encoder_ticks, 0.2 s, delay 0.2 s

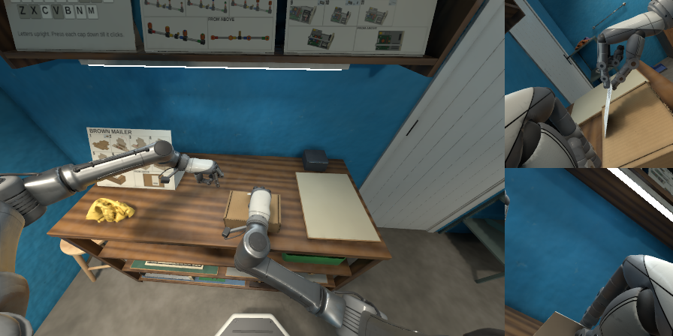R joints 13 10 -59 110 -63 -79 78, 540 -16 982, 72 -6 -69, 67 -19 72, 0, tips 17 43 133, 19 54 135, 7 49 68, -11 46 60. L joints 52 62 -58 104 119 -42 -55, 597 152 975, 3 -34 -94, -10 93 -34, 0, tips 22 -47 87, 19 -51 134, 7 -47 81, -11 -43 72. Torso joints 801. Base. Head 1 43. Camera 138 3 1504, 73 1 -69, 1 -100 0
2195,2162,1374,3294,1332,1147,2930,0,17,43,133,19,54,135,7,49,68,-11,46,60,2636,2751,1388,3235,3407,1565,1426,0,22,-47,87,19,-51,134,7,-47,81,-11,-43,72,801,0,0,2048,2054,2539

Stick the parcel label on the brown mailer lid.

2155,2175,1339,3276,1287,1152,2984,0,18,54,129,20,44,130,7,49,68,-11,45,61,2683,2690,1325,3244,3340,1621,1500,0,23,-47,87,18,-52,135,7,-47,81,-11,-43,72,801,0,0,2048,2054,2539
